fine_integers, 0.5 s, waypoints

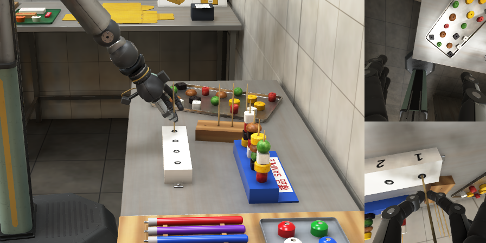R 400 -573 90, 58 3 -81, 14 98 14, 0, tips 0 -9 145, 23 107 125, 0 9 147, -23 33 146. L 483 -54 404, 0 0 -100, 0 -100 0, 126, tips 0 76 145, 23 -74 147, 0 -74 147, -23 -74 147. Base. Camera 111 -2166 717, 18 91 -37, 98 -19 0
40001,-57264,8978,2291,25115,1171,11,0,-866,14473,2303,10657,12530,0,915,14716,-2303,3259,14646,48277,-5448,40436,-31397,2,39,12610,0,7573,14486,2303,-7403,14656,0,-7403,14656,-2303,-7403,14656,0,0,0

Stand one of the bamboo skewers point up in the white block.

40005,-57265,7146,2292,25106,1170,0,0,-605,14344,2303,10584,12605,0,494,14577,-2303,3324,14697,48273,-5449,40440,-31390,1,37,12610,0,7574,14486,2303,-7403,14656,0,-7403,14656,-2303,-7403,14656,-3,4,3
